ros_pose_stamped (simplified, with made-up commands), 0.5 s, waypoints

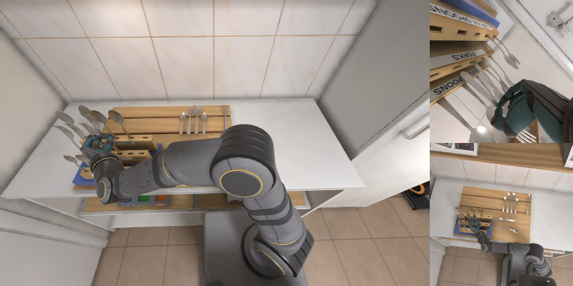R 357 487 199, 100 2 -3, -2 100 -2, 0, tips 15 30 90, 16 47 91, 5 37 55. Base. Head -2 53. Camera 13 157 595, 60 -2 -80, -3 -100 0
pose: {position: {x: 0.3571, y: 0.4867, z: 0.1990}, orientation: {x: -0.012, y: 0.717, z: -0.002, w: 0.697}}
gripper: {position: 0.0000}
thumb: {thumb_x: 0.0150, thumb_y: 0.0299, thumb_z: 0.0899}
index: {index_x: 0.0160, index_y: 0.0466, index_z: 0.0913}
middle: {middle_x: 0.0053, middle_y: 0.0374, middle_z: 0.0552}
base: {forward: 0.0000, left: 0.0000, turn_left: 0.000}
head: {pan: -0.034, tilt: 0.927}

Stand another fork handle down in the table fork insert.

pose: {position: {x: 0.3566, y: 0.4864, z: 0.1874}, orientation: {x: -0.004, y: 0.716, z: -0.001, w: 0.698}}
thumb: {thumb_x: 0.0156, thumb_y: 0.0326, thumb_z: 0.0892}
index: {index_x: 0.0163, index_y: 0.0436, index_z: 0.0896}
middle: {middle_x: 0.0053, middle_y: 0.0369, middle_z: 0.0555}
